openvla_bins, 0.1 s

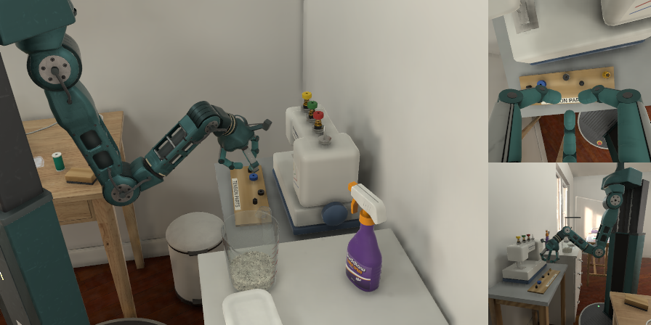R 14 10 1455, 33 72 61, -49 68 -54, 30, tips 0 -23 137, 20 12 137, -20 12 136. Base. Camera 909, -5 -84 -53

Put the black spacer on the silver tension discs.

135 137 140 121 121 134 52 128 128 128 128 128 128 128 128 128 128 128 128
